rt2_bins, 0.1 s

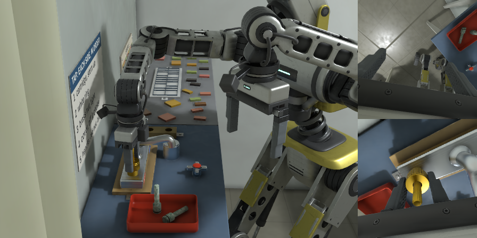R 524 -110 74, 0 0 -100, -74 -67 0, 38. L 477 292 317, 0 0 -100, 0 -100 0, 110. Base. Camera 1023 858 728, -50 -75 -43, -83 56 0

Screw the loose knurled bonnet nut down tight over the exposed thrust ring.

0 128 128 128 128 128 85 255 128 128 128 128 128 128 0 128 128 128
